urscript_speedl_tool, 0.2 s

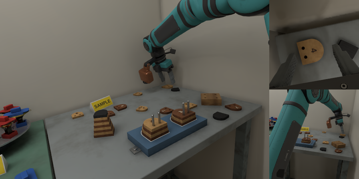R 158 219 870, 30 93 19, 55 0 -84, 67. Camera 263, -3 28 96, 99 11 0

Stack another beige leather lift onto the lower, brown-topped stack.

speedl(in_tool([0.004, -0.012, 0.017, 0.04, 0.01, -0.06]), a=5)
rq_move(100)
